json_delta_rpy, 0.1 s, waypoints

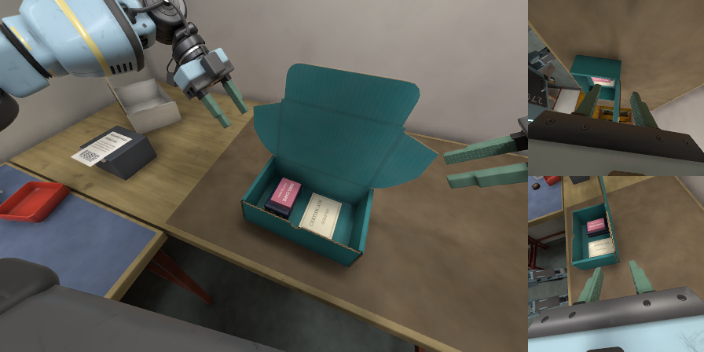R 490 -231 175, 18 69 -70, 97 -25 0, 46. L 582 167 163, -18 -61 -77, 94 -34 4, 53. Base. Head 13 48. Camera 219 17 394, 65 15 -75, 22 -98 0

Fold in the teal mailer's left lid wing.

{"right": {"position": {"x": 0.1, "y": 0.3, "z": 0.7}, "rotation": {"roll": -0.3, "pitch": -0.1, "yaw": 0.3}}, "left": {"position": {"x": 26.9, "y": -13.5, "z": 2.4}, "rotation": {"roll": -1.4, "pitch": 2.2, "yaw": 3.6}}, "base": {"forward": 0.1, "left": -0.1, "turn_left": 0.0}, "head": {"pan": 0.9, "tilt": -0.5}}
